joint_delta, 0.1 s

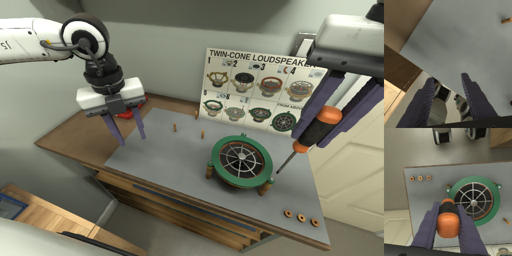R joints 118 37 -84 105 -61 105 -90, 376 -137 282, 0 0 -100, 27 96 0, 29. L joints 122 61 -112 120 -74 88 -83, 380 266 150, 0 0 -100, 66 -75 0, 49. Torso joints 385. Base. Head 15 45. Camera 149 21 476, 68 18 -71, 26 -97 0

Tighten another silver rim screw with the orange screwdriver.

R500500500500501500500490 B500500500
